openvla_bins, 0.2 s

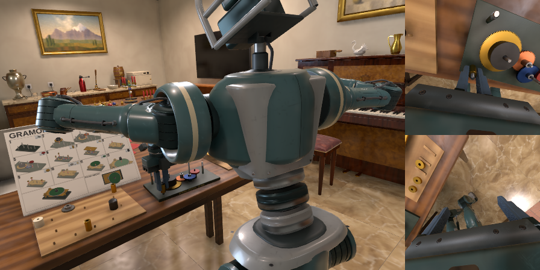R 376 -26 1060, 7 96 27, 100 -5 -7, 110. L -142 182 924, 7 96 28, 79 -22 57, 17. Base. Camera 1272, -6 -96 -28

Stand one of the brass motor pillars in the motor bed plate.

128 128 128 128 128 128 255 128 133 129 128 128 128 31 128 128 128
